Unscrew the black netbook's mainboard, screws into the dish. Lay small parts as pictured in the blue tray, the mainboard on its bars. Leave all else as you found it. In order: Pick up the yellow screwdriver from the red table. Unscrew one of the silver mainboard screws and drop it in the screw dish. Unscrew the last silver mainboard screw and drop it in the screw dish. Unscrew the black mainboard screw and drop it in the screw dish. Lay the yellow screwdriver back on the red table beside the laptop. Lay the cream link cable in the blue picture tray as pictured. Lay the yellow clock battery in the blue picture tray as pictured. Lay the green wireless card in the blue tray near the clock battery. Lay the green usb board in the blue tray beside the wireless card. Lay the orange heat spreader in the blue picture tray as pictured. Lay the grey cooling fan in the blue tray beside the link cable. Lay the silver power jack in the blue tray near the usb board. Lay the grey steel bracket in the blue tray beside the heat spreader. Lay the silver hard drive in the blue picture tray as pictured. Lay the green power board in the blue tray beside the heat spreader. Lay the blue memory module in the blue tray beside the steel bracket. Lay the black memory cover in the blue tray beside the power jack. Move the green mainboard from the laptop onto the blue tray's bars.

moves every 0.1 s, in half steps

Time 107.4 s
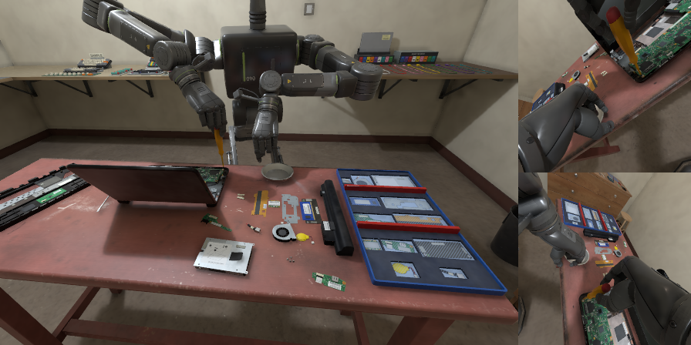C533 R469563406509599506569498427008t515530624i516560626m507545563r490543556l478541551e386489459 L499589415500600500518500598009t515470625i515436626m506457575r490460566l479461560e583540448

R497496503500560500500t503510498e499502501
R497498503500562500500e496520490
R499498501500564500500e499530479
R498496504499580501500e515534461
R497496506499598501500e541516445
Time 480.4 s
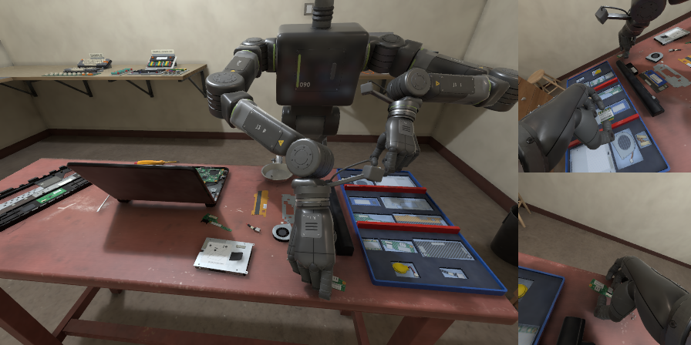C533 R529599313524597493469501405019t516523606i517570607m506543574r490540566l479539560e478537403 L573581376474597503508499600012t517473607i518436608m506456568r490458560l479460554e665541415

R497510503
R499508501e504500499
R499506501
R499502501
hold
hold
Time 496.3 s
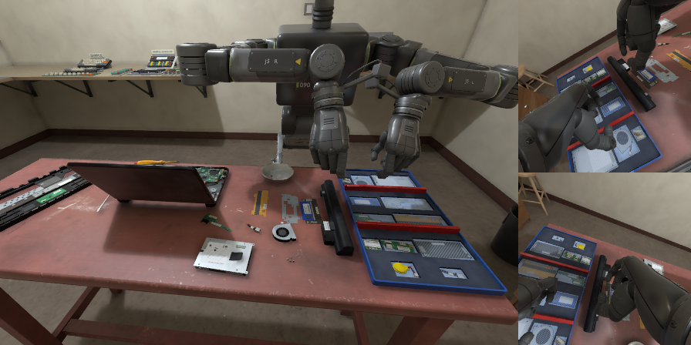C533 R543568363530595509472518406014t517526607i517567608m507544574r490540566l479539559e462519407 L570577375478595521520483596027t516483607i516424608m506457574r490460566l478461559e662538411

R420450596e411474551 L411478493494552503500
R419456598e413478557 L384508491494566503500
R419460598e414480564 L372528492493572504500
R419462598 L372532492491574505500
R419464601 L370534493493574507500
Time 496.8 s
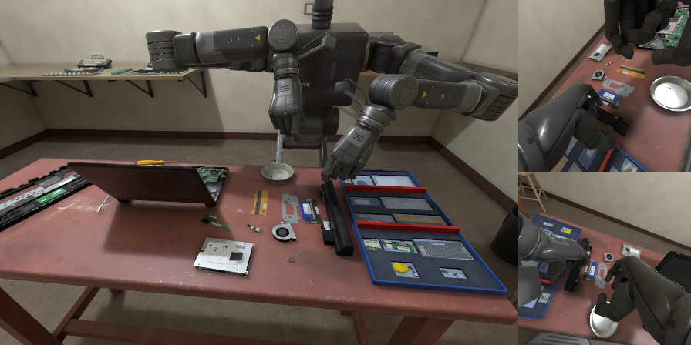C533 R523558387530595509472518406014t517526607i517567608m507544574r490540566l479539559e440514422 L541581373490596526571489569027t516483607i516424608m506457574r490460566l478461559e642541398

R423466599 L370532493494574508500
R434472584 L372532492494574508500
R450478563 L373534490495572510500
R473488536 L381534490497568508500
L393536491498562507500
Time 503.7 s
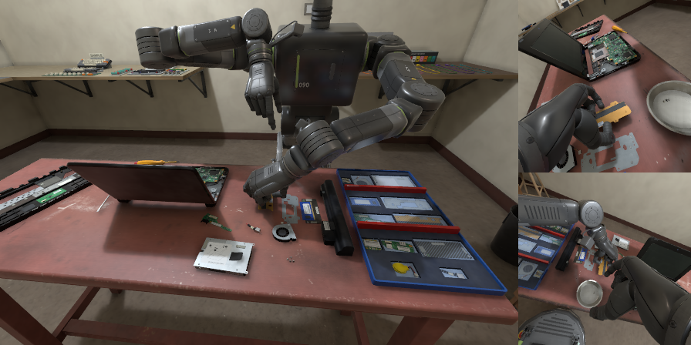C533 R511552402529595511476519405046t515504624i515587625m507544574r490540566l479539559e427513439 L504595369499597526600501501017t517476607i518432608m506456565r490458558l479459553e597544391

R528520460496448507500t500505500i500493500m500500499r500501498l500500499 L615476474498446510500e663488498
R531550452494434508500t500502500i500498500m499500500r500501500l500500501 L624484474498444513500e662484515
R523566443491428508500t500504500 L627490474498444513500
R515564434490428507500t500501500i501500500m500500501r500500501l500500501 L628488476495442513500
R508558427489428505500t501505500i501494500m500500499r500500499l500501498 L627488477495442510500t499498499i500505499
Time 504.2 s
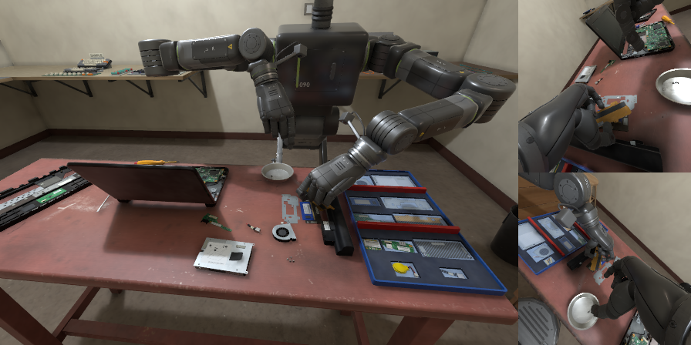C533 R516563389514597518529514405041t515507624i515584626m506544574r490541566l479539560e429520434 L534591361478596517587512548017t517476607i518433608m506456567r490459560l479460554e637540396

R504550422487428504500t501500500i500500499m501500500r500499500l500500499 L627488477494442508500t499497498i500505498
R498544419486428502500t500505500i500496500m500500499r500500499 L625490476494442508500i501506498m500500499r500499499l500500499
R496540416486428502500t500499500i500504500m500500501r500500501 L625490476491442508500m500500498r500499498l500499499
R493536413486426500500i500503500 L624490474490442507500
R491534415487428498500t500499500 L624490474490442507500m500500498l500499499
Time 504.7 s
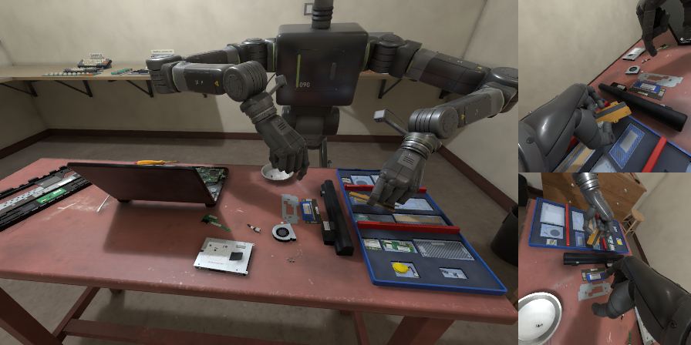C533 R515575367501599513580507440038t515510625i516583625m506544574r490540566l478539559e436529426 L566588354467594495551522583017t517476607i518432608m506456566r490458558l478459553e664541414

R489534415486428497500 L621494474490442504500e557504567
R487536416486428497500 L614498475490446504500
R487536422487432495500 L581512481491460503500
R490534430489438494500e594516442 L547530492494474500500
R492538445490448495500 L520530498497486500500
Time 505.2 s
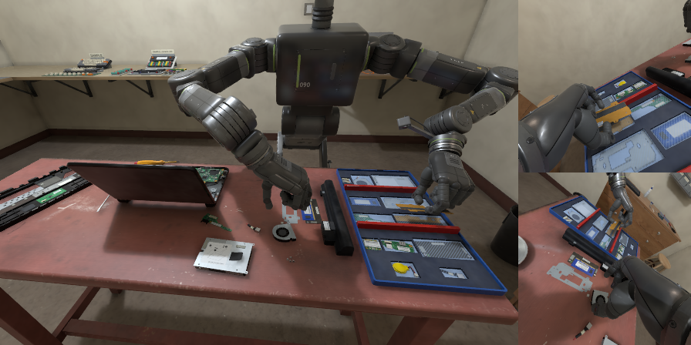C533 R513585346500600504600500496039t515510625i515585625m506544574r490540566l478539559e456537412 L590591348470592476514530594017t516476607i518432608m507456565r490458558l478459553e674543427

R493546463492460497500 L508514500t500498499i500505498
R494542481494474497500 Lt500499499m500500502r500500501l501501501
R495522494
R496504501 Lm500500503r500501502l501501502
hold
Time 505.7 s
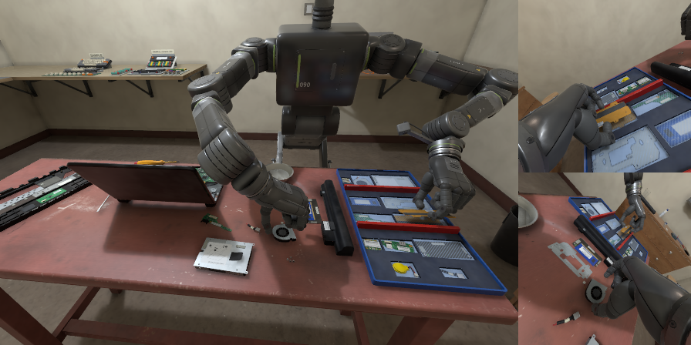C533 R512592341503600500599497516039t515510625i515585625m506544574r490540566l478539559e467539407 L592593348470592474512530595017t517476607i517433608m506456567r490458559l479460554e674544428

L499498501
hold
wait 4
R496496501 L497498503
hold
L497496503
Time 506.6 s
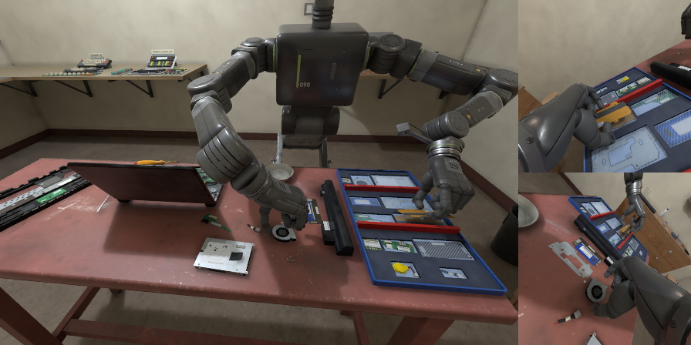C533 R512592341502600500599498516039t515510625i515585625m506544574r490540566l478539559e467539407 L591593348470592475512530595017t517476607i517433608m506456568r490459560l479460555e674544427

L497496503
hold
hold
R496502504 L499498501
R494506505
R496510504
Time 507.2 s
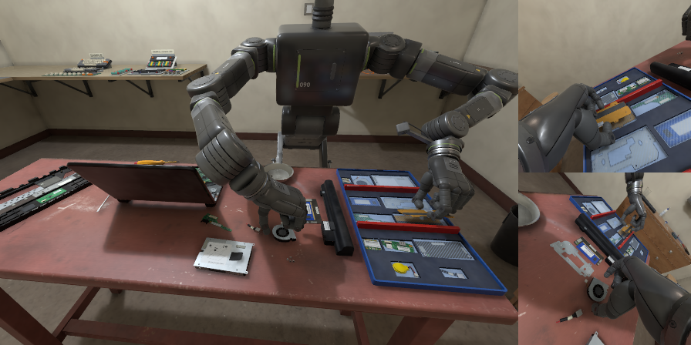C533 R511593341502600500599498516039t515510625i515585625m506544574r490540566l478539559e467539407 L591593348470592475512530595017t517476607i517433608m506456568r490459560l479460555e673544427

R497512503
R499512501
R499510501
R500506503
hold
hold
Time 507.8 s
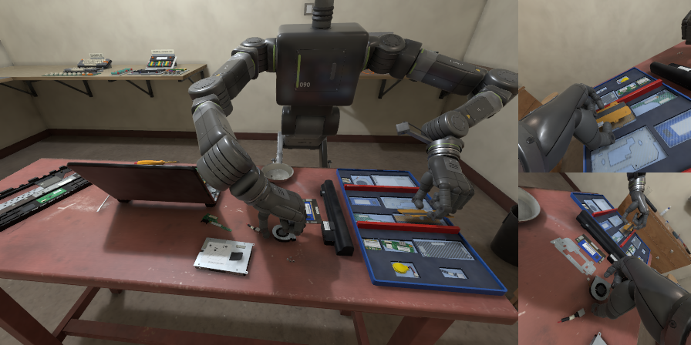C533 R511596341502600500599498516040t515509624i515585625m506544574r490540566l478539559e467541407 L591593348470592475512530595017t517476607i517433608m506456568r490459560l479460555e673544427

hold
Rt500505500i499494500
hold
hold
Ri500495500
Rt500504500i500495500
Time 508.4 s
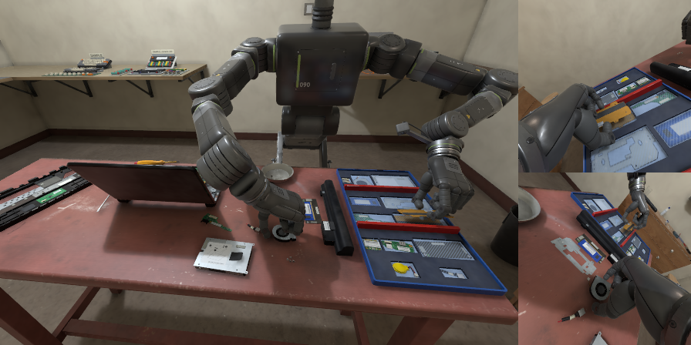C533 R511596341502600500599498516034t515511624i515577625m506544574r490540566l478539559e467541407 L591593348470592475512530595017t517476607i517433608m506456568r490459560l479460555e673544427

Rt500499500i500495500
Ri500495500
Ri500495500
Ri500495500
Ri500495500
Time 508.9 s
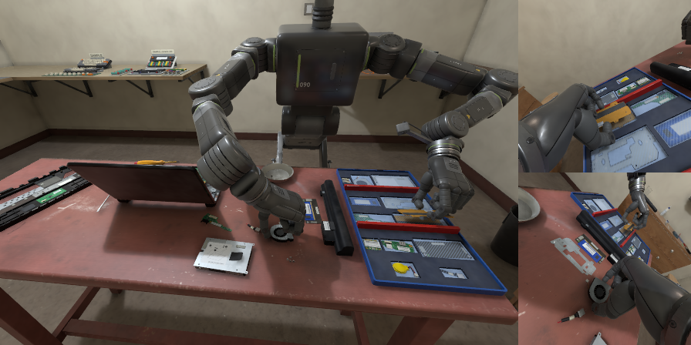C533 R511596341502600500599498516031t515511624i515571625m506544574r490540566l478539559e467541407 L591593348470592475512530595017t517476607i517433608m506456568r490459560l479460555e673544427

Ri500495500
Ri500498500
Rt501506500i501497499m500500499r500500499
Rt501510499i501494498m500500497r500500497l501501498
hold
Ri500494499m500500497r500500497l501501497
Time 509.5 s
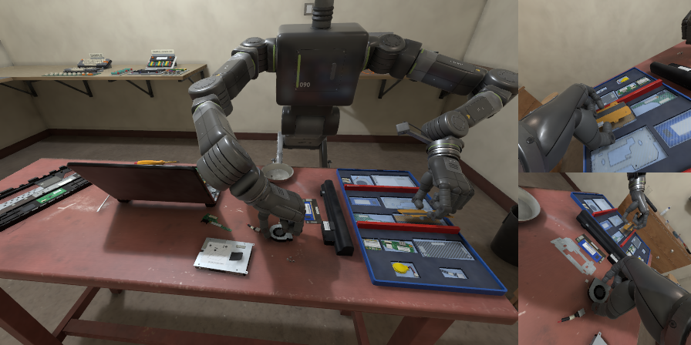C533 R511596341502600500599498516029t515512624i515569625m506544572r490540564l479540558e467541407 L591593348470592475512530595017t517476607i517433608m506456568r490459560l479460555e673544427

Rm500500497r500500497
Rm500500497l500500498
Ri501493499m500500497r500500497l500500498
L499498501501502501500
Rt500508500m500500497r500500497l500501498 L499498501504508513500
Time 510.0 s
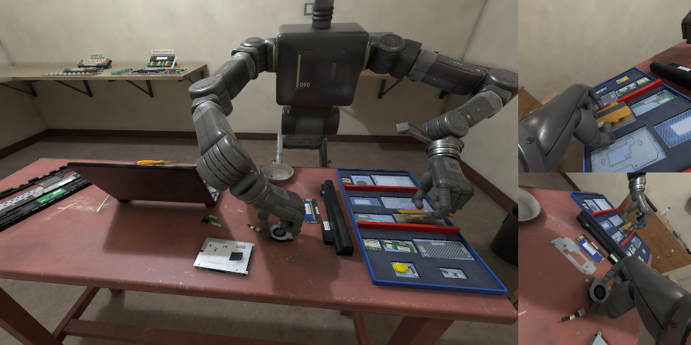C533 R511596341502600500599498516029t515512624i515569625m506544568r490540560l479540554e467541407 L591593348470592475512530595017t517476607i517433608m506456568r490459560l479460555e674544427

L501500501506516524500
L501502501509520533500
Rm500501498r499501499l500501499 L503502500509520533500
L501504499506512521500
L500506500
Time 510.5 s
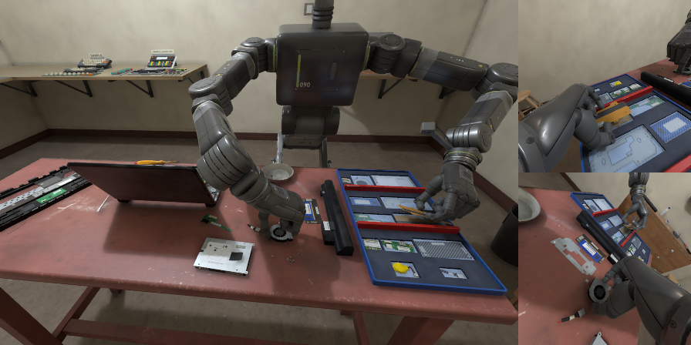C533 R511596341502600500599498516029t515512624i515569625m506545565r490541558l478541553e467541407 L591594348447584487519527594017t517476607i517433608m506456568r490459560l479460555e676541430

L497508503
L497506503
L499502501
L499500501
hold
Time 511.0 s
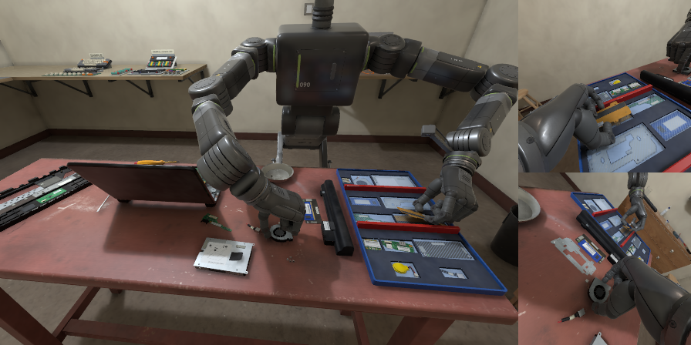C533 R511596341502600500599498516029t515512624i515569625m506545564r490541558l478542552e467541407 L591595348447584487519527594017t517476607i517433608m506456568r490459560l479460555e676542430

hold
hold
Lt500499500i501502499
Lt501500500i500501500
Lt500501500i500499500
Lt499502500i499498500
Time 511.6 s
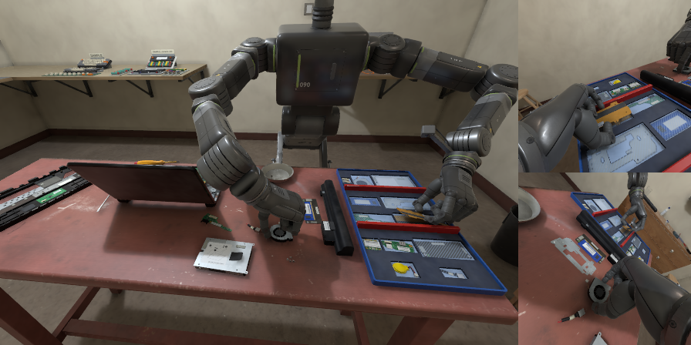C533 R511596341502600500599498516029t515512624i515569625m506545564r490541558l478542552e467541407 L591595348447584487519527594017t517476607i517433608m506456568r490459560l479460555e676542430

Lt499503500i499497500
Li499495500m500500503r500500502l500500502
Lt500501499i500496499m500501504r500500503
Lm500501505l500500503
Lr500500502
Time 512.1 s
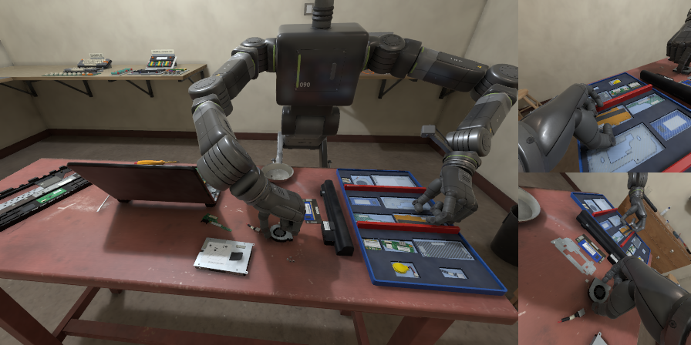C533 R511596341502600500599498516029t515512624i515569625m506545564r490541558l478542552e467541407 L591595348447584487519527594022t516479606i517427608m506457572r490459563l478460557e676542430

Lm500500502r500500502l500500502
Lm500500501r500500502
hold
Lm500500501r500501501l500501501
Lr500501501
hold
hold
Ll501500500
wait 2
R500492503 L499470501
R500482503 L499442501
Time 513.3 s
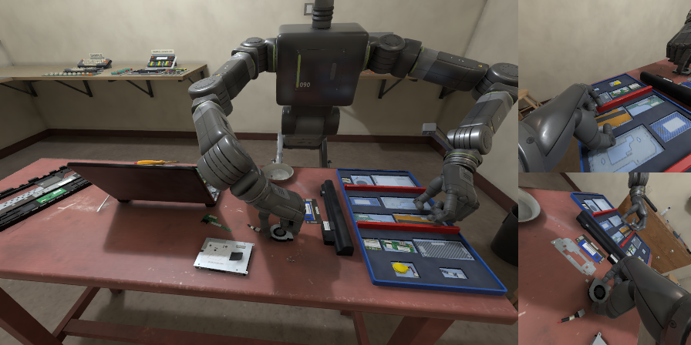C533 R511595341502600500599498516029t515512624i515569625m506545564r490541558l478542552e467541407 L591592348447584487519527594022t516479606i517427607m506457574r490460566l479461559e676541430

R503472506 L499420501
R511468515500500500500 L498426504
R539468532 L498450504
R565470549e473492509
R586480565e478496509 Le500494494
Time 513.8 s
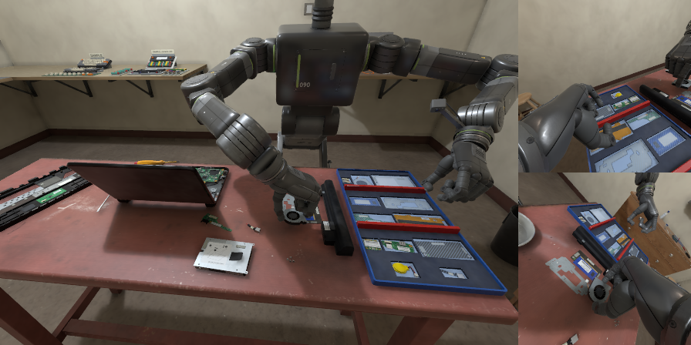C533 R521588348502600500599499516029t515513624i515569625m506545564r490541558l478542552e462539409 L591580348447584487519527594022t516479606i517427607m506457574r490460566l479461559e678535431

R594486571e487500507 L499498501
R599490577501498499500e499506501
R599492577e510504496
R599492574e517502492
R601490575e527498488
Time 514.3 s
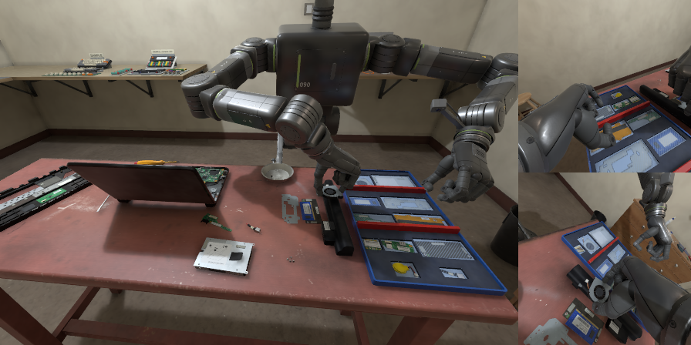C533 R547586367502600501599498517029t515513624i515569625m506545564r490541558l478542552e462539409 L591580348447584487519527594022t516479606i517427607m506457574r490460566l479461559e678534431

R599492577
R597490574
R597496574500498500500
R593500570
R569520553e543506487
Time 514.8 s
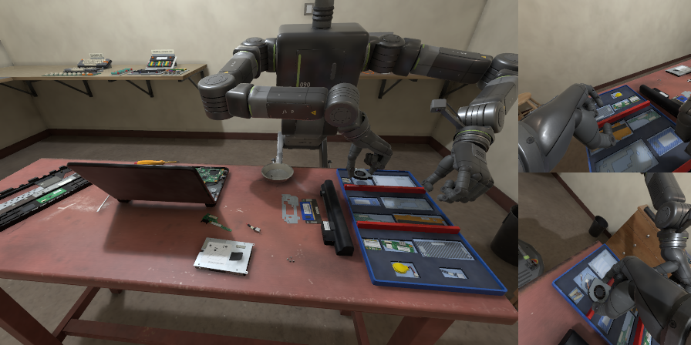C533 R571586385501600501598499518029t515513624i515569625m506545564r490541558l478542552e473539404 L591580348447584487519527594022t516479606i517427607m506457574r490460566l479461559e678534430

R539534532e526514495
R512528513e511514500
hold
R499500501
hold
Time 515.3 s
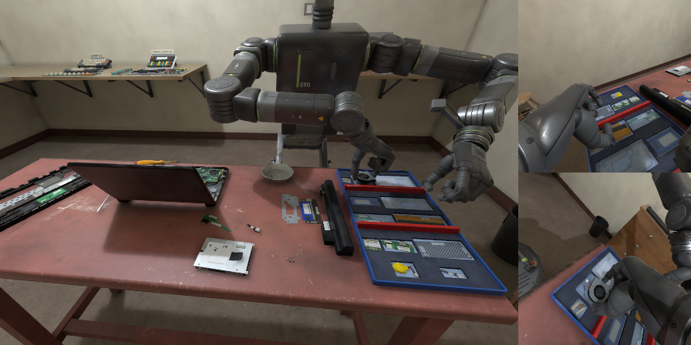C533 R575591387502600501598498518029t515513624i515569625m506545564r490541558l478542552e477540404 L591580348447584487519527594022t516479606i517427607m506457574r490460566l479461559e678534430

hold
hold
R499504501499500499500
R497512503499498499500
R496514501
R496508501
